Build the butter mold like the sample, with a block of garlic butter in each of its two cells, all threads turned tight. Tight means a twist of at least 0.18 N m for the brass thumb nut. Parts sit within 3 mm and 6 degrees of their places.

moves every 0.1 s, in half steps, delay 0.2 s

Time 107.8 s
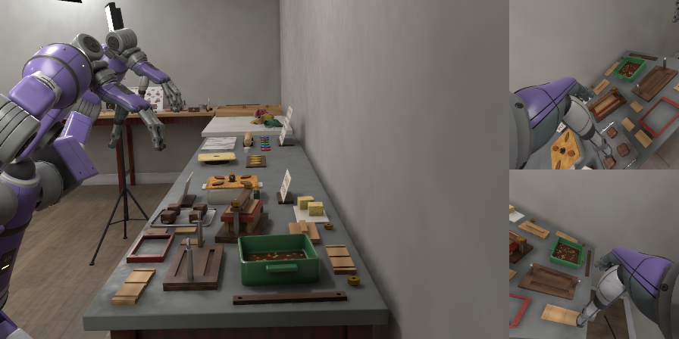C512 R433541531500600500597500476096t515488623i521606624m504606625r487607622e391524471 L427529627500600501403500524096t515512623i521394624m504394625r487393622e361533665

hold
R500494500e506502502 L500496500
R498482500e516502507 L498482500e506488502
R498466502e522494511 L496466500e506474504
R498452502500500498500e514476511 L498454502e504460502
R498442500e502460510 L498444502500500498500e502450498
R498448500e496456506 L498446500e500452498
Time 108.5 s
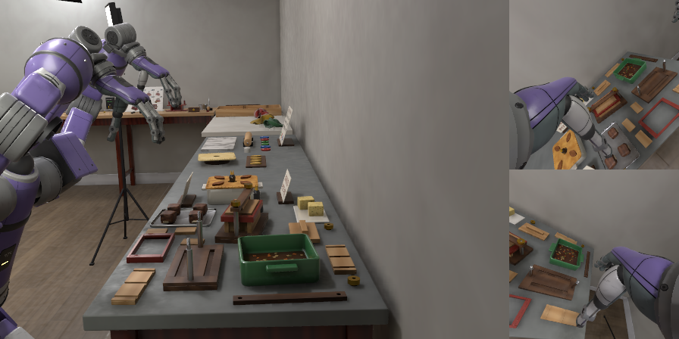C512 R433536532500600500597500476096t515488623i521606624m504606625r487607622e393524472 L427524627501600501403500524096t515512623i521394624m504394625r487393622e362530665

R500452500e496458506 L498452500e500454500
R500458500e496460504 L500456500e500456500
R500456500e496460504 L502456500e498454500
R500460500e496460502 L502460500e498456502
R502464498e498464502 L502464500e500458504
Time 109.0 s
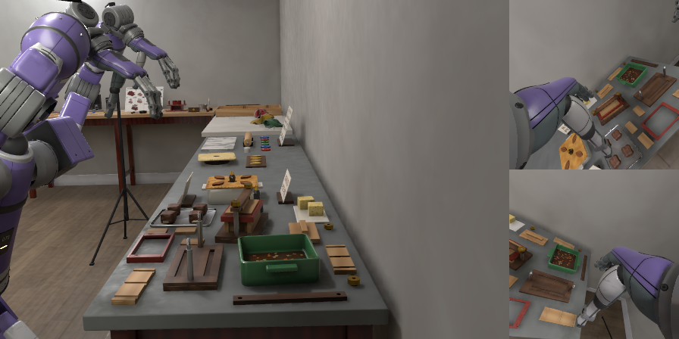C512 R433524532501600500597499476096t515488623i521606624m504606625r487607622e393513474 L426512627501600501403501524096t515512623i521394624m504394625r487393622e362518665

R504472498e498466498 L504472500500500502500e502462508
R506490498500500502500e500482496 L504488498e504478506
R504500500 L504498498
hold
hold
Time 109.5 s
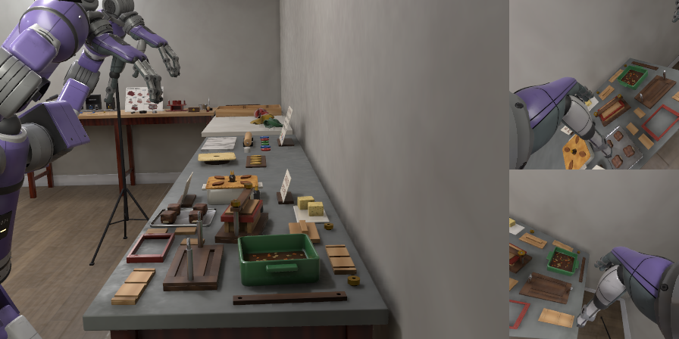C512 R434516531500600500597500476096t515488623i521606624m504606625r487607622e392505474 L427505627500600501403500524096t515512623i521394624m504394625r487393622e362508666

L498498500
hold
L502502504
L507512512498500500500
L517528527494500502500
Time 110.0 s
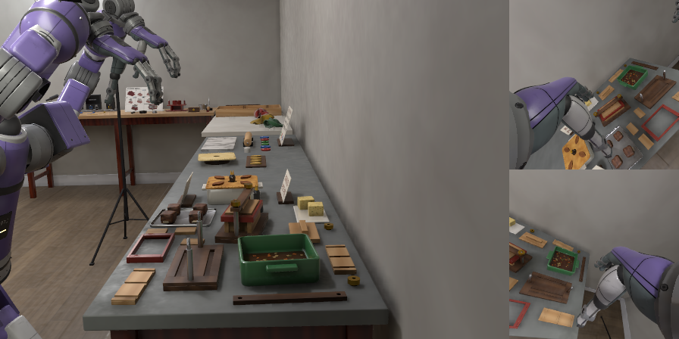C512 R433516531500600500597500476096t515488623i521606624m504606625r487607622e392505474 L427505627500600501403500524096t515512623i521394624m504394625r487393622e362508666

L526548537492500502500e515550525
L538568542490502504500e521566529
L547584536490506504500e533580529
L557600522490510506500e547594526
L566612503492516506500e561598517
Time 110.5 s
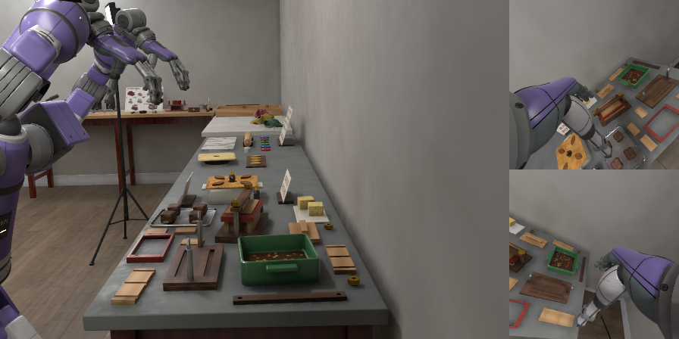C512 R433516532500600500597500476096t515488623i521606624m504606625r487607622e392505474 L434516634499600494403500525096t515512623i521394624m504394625r487393622e365518671

L569612475496522504500
L570608445498528502500e581594489
L567600419502532498500e591586478
L558586402504534496500e589570466
L548566392506534494500e586552457
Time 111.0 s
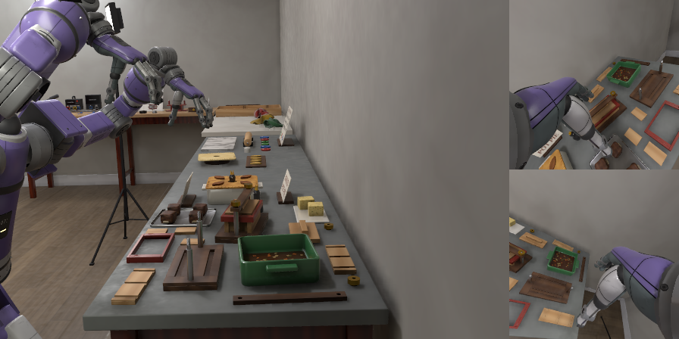C512 R433516532500600500597500476096t515488623i521606624m504606625r487607622e392505474 L451544629494599489410499543096t515512623i521394624m504394625r487393622e382542674

L537552387508534492500e580540453
L526534401508530490500e568528455
L517526417508524490500e552518462
L510516440506518492500e535510471
L503504470
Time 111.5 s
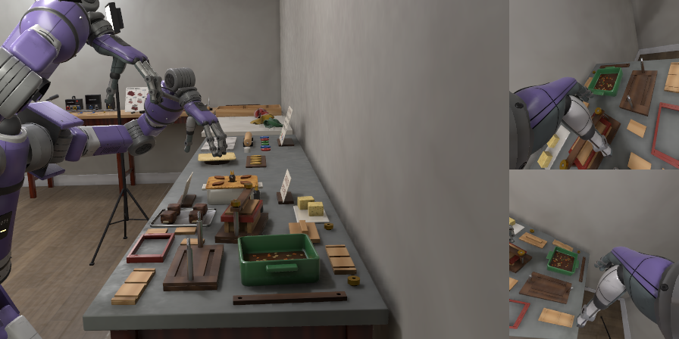C512 R433516531500600500597500476096t515488623i521606624m504606625r487607622e392505474 L461559603497600498426499567096t515512623i521394624m504394625r487393622e403556663

L500504488500504498500
hold
hold
hold
hold
Li501500500r500513502
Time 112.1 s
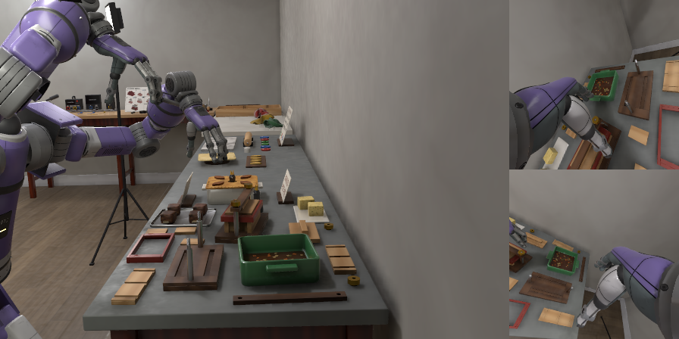C512 R433516531500600500597500476096t515488623i521606624m504606625r487607622e392505474 L463560597500600500430500571096t515512623i521394624m504394625r487393622e408557659

Li502500500m501500500r501546492
Lm502500500r502562468
Li502500500r502552450
Lr502524456
hold
Lr501501492
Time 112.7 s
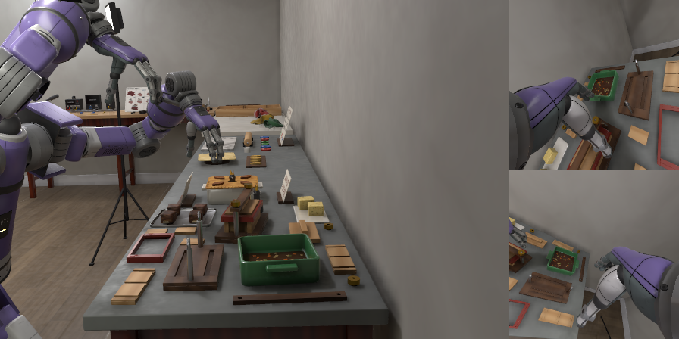C512 R433516531500600500597500476096t515488623i521606624m504606625r487607622e392505474 L463560597500600500430500571096t515512623i523395624m506394625r490459584e408557659

Lr500499495
Lr500499496
Ri501500500r500487501
Ri502500500m501500500r500460494
Rm502500500r502439468
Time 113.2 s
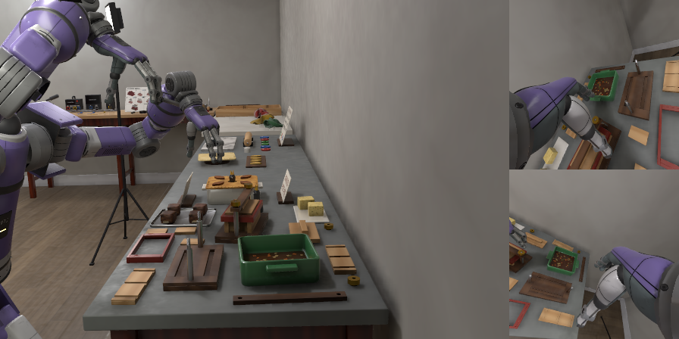C512 R433516532500600500597500476096t515488623i521606624m504606625r487606622e392505474 L463560597500600500430500571096t515512623i524395624m506394625r490460567e408557659

Ri502500500m502500500r503448450
Rr503474452
hold
Rr500500491
Rt500501500i500497501m500499500r500500497
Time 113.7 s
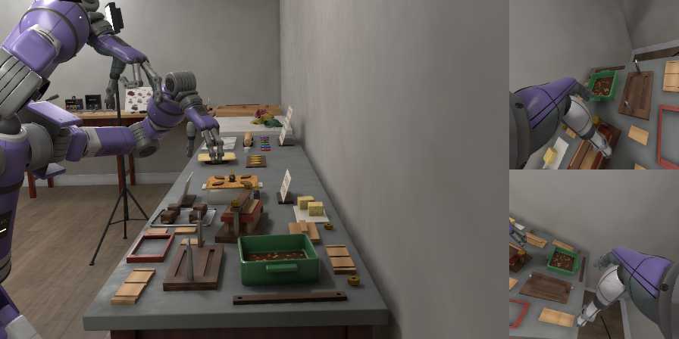C512 R433516532500600500597500476096t515488623i524605624m506606625r490540577e392505474 L463560597500600500430500571096t515512623i524395624m506394625r490460566e408557659

R512518489t500506501i500490501m500493500e495506486
R527542471t500511501i500485501m500488500e485510465
R544568454t500515501i500488500m500488500e482522449
R554582442t500512501i500497500m500488500e488536445
R563594437t500505500i500497500m500495500 L500500500
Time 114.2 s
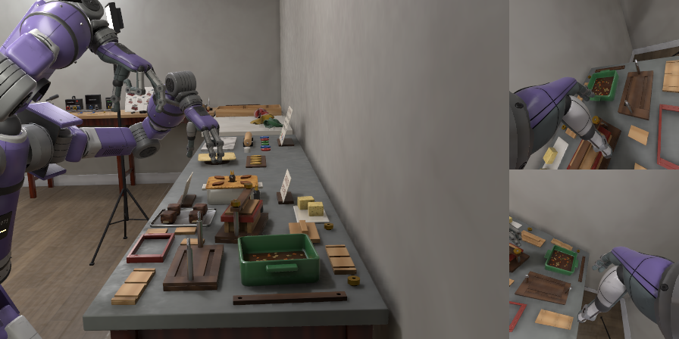C512 R436520529500600500597500476089t515493624i524595626m506600625r490541566e391506471 L462560597500600500430500571096t515512623i524395624m506394625r490460566e408557659

R561592436t500503500m500495500
R561596436t500504500m500499500
R563596435t500500499i500501500
R563594437t500503500i500499500m500498500
R563594437t500499500m500499500
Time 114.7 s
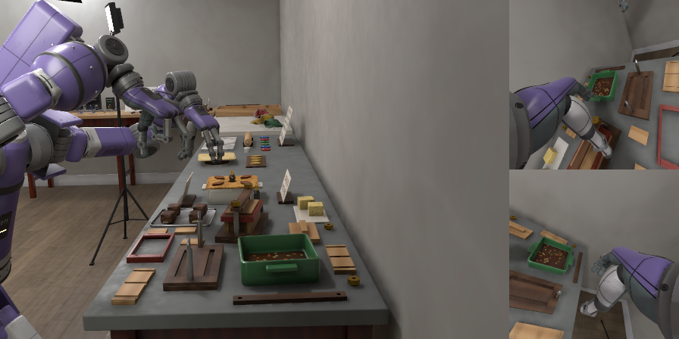C512 R453546512500600500597500476068t515506625i524588626m506589625r490541566e390520458 L463560597500600500430500571096t515512623i524395624m506394625r490460566e408557659

R561594436
R561594436t500499500
R561594438
R563594437
R561590440
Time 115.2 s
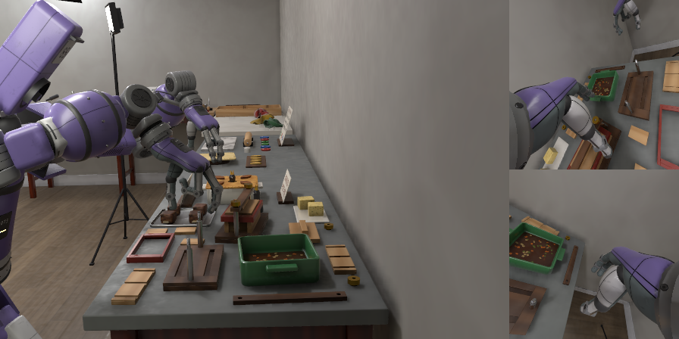C512 R469570496500600500597500476067t515506624i524588626m506588625r490541566e390535451 L462560597500600500430500571096t515512623i524395624m506394625r490460566e408557659

R554580446
R542562458e508526506
R529540471
R515520487
R506510496
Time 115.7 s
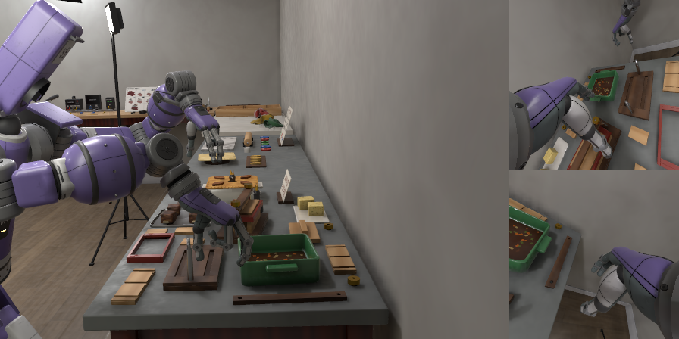C512 R481589483499600500597501476067t515506624i524588626m506588625r490541566e392547452 L463560597500600500430500571096t515512623i524395624m506394625r490460566e408557659

R502500500
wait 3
B501501501
B507505506
B517512514
B528520522
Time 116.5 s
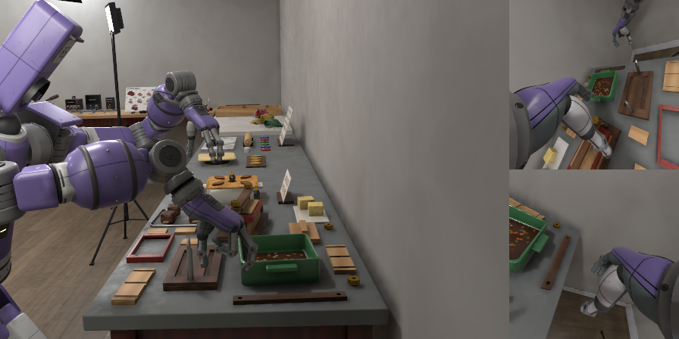C512 R483592481500600500597500476067t515506624i524588626m506588625r490541566e393548452 L462560597500600500430500571096t515512623i524395624m506394625r490460566e408557659

B537528530
B543533535
B547536539
B549537541
B547535539
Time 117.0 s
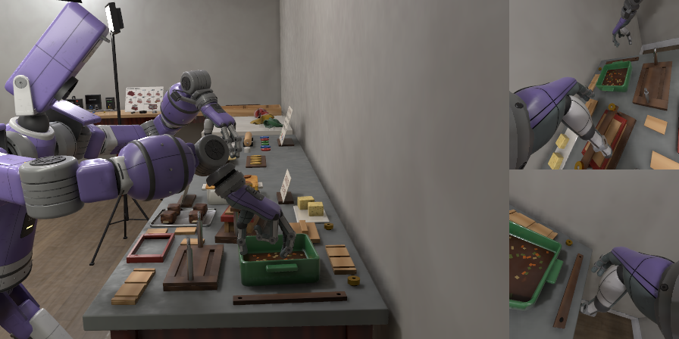C512 R506592501500600500599500484067t515506624i524588626m506588625r490541566e417548465 L475560615500600500424500565096t515512623i524395624m506394625r490460566e416557672

B543532536
B536527530
B527521523
B518513515
hold
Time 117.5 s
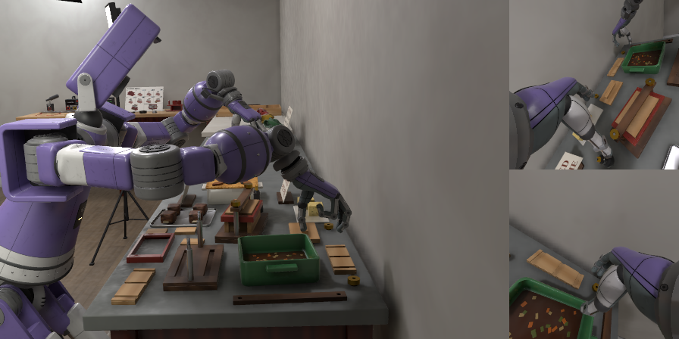C512 R538592537500600500600500497067t515506624i524588626m506588625r490541566e455548489 L493560646500600500416500555096t515512623i524395624m506394625r490460566e426557694

hold
hold
hold
hold
hold
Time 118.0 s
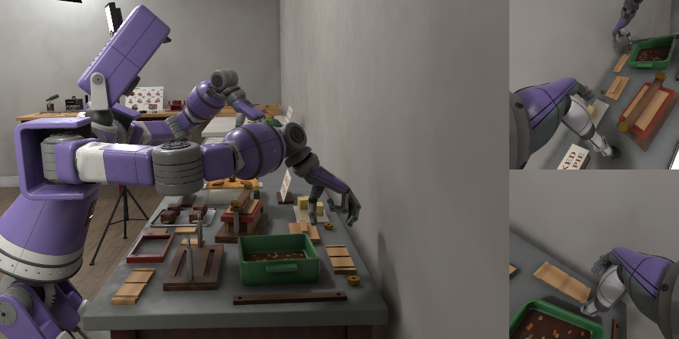C512 R543591544500600500600500499067t515506624i524588626m506588625r490541566e461548494 L495560651500600500415500552096t515512623i524395624m506394625r490460566e427557699

hold
hold
hold
hold
R522536501
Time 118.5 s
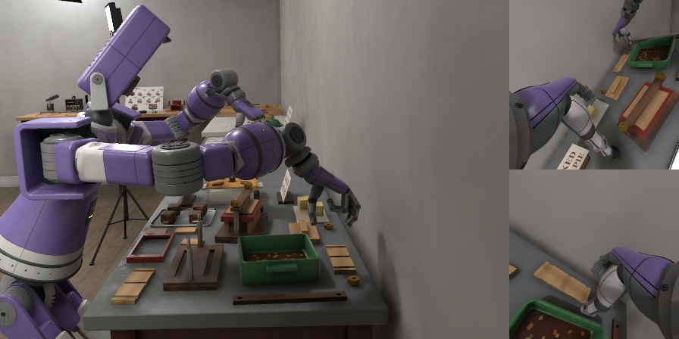C512 R543592544500600500600500499067t515506624i524588626m506588625r490541566e461548494 L495560652500600500415500552096t515512623i524395624m506394625r490460566e427557699

R540568502
R536574501
R520552501
R506534498
R502518500
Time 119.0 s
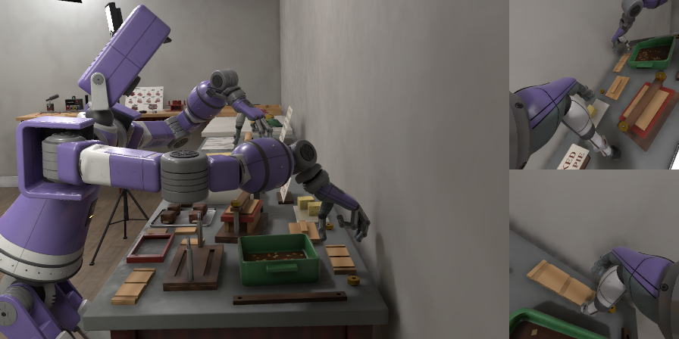C512 R549603544500600500600500499067t515506624i524588626m506588625r490541566e464553498 L495560652500600500415500552096t515512623i524395624m506394625r490460566e427557699

R500510500
hold
R500500500
hold
hold
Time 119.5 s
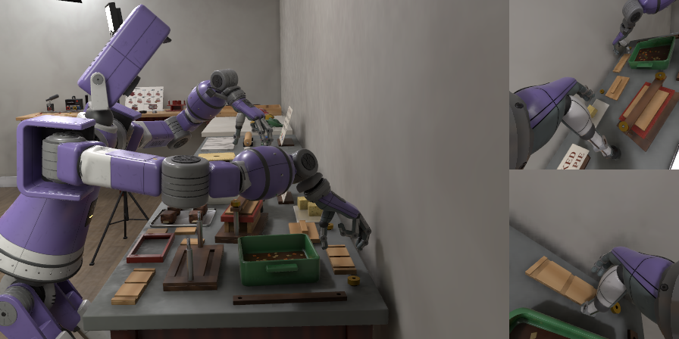C512 R550607544500600500600500499067t515506624i524588626m506588625r490541566e464556499 L495560652500600500415500552096t515512623i524395624m506394625r490460566e427557699

hold
R500522500
R502544502
R502550502e502518508
R500540502
R500522500
R500516500
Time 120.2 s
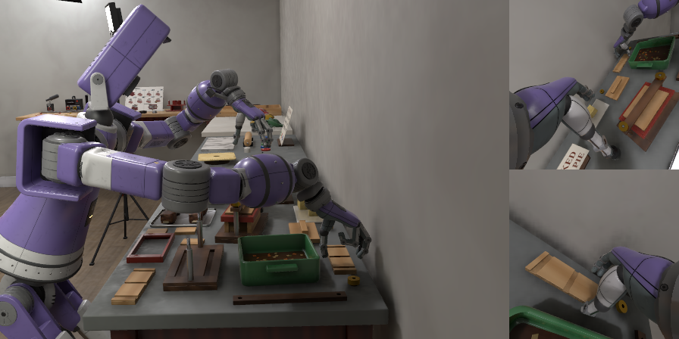C512 R550614545500600500600500499067t515506624i524588626m506588625r490541566e464559500 L495560652500600500415500552096t515512623i524395624m506394625r490460566e427557699

R500506500
hold
hold
hold
hold
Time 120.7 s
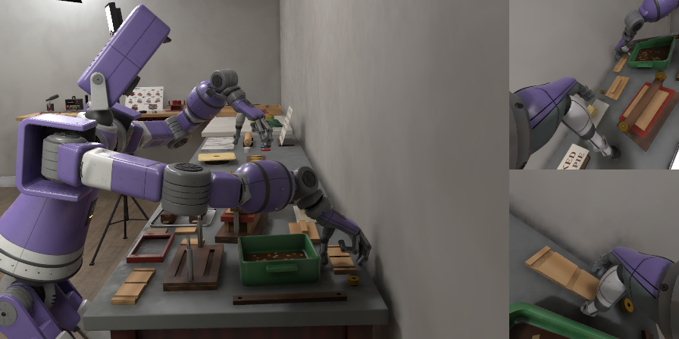C512 R550617545500600500600500499067t515506624i524588626m506588625r490541566e464560501 L495560652500600500415500552096t515512623i524395624m506394625r490460566e427557699

R500504500
R500506500
R500506500
R500504500
R500506500
R500506500
R500506500
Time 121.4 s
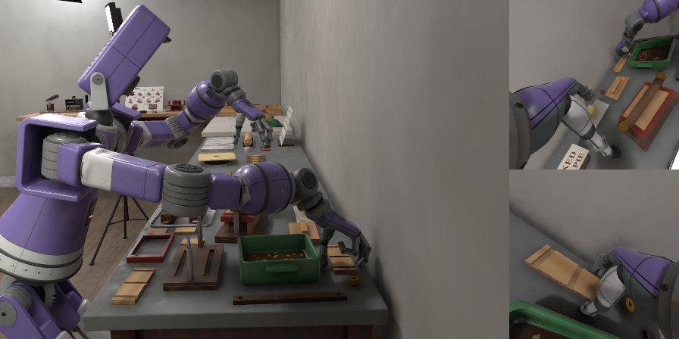C512 R550618545500600500600500499067t515506624i524588626m506588625r490541566e464561501 L495560652500600500415500552096t515512623i524395624m506394625r490460566e427557699

R500506500
R500500500
hold
Rm501500500
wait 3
Rt500502500i500499500m500499500
Rt500505500i500496500m500495500
